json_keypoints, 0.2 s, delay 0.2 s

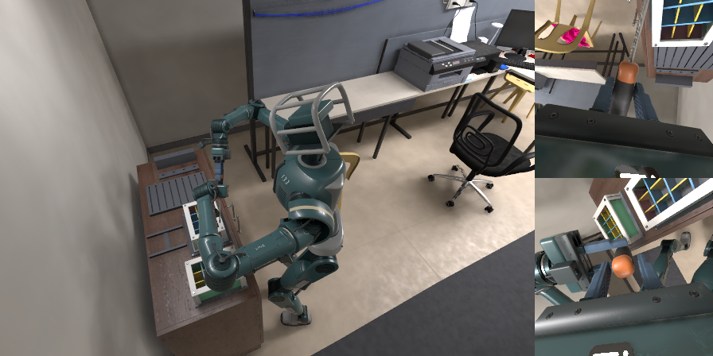R 391 -44 1130, -1 66 -75, 1 -75 -66, 44. L 390 -9 1094, -3 -71 -70, 100 0 -4, 32. Base. Camera 141 758 1975, 4 -69 -72, -100 -6 -1
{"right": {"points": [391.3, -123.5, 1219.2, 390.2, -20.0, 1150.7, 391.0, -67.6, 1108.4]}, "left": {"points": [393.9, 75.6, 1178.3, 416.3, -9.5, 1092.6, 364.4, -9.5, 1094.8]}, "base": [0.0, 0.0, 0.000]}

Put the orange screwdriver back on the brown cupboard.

{"right": {"points": [391.6, -166.3, 1267.6, 390.5, -62.8, 1199.1, 391.4, -110.3, 1156.8]}, "left": {"points": [398.4, 111.1, 1162.6, 420.5, 29.3, 1077.1, 401.8, 23.0, 1080.7]}, "base": [0.0, -0.1, 0.000]}
